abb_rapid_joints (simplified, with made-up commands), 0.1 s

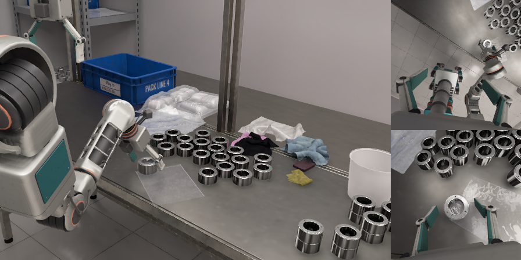R joints 17 -6 -1 100 135 105 -23, 636 -269 35, 52 -10 -85, -19 -98 0, 102. L joints 122 0 -101 75 -91 107 -142, 492 -55 401, 1 0 -100, 0 -100 0, 144. Torso joints 348. Camera -500 -798 712, 87 28 -41, 31 -95 3
T_ROB_R: MoveAbsJ [17.5,-6.5,-1.2,100.2,134.8,104.7,-23.5], v10, fine, tool0;
T_ROB_R: g_MoveTo 102.4;
T_ROB_L: MoveAbsJ [122.2,-0.1,-101.0,75.3,-90.7,107.5,-142.4], v10, fine, tool0;
T_ROB_L: g_MoveTo 144.0;
Set_torso [348.0];

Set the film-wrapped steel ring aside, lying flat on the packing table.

T_ROB_R: MoveAbsJ [16.9,-6.9,-0.8,99.2,135.4,102.4,-22.5], v100, fine, tool0;
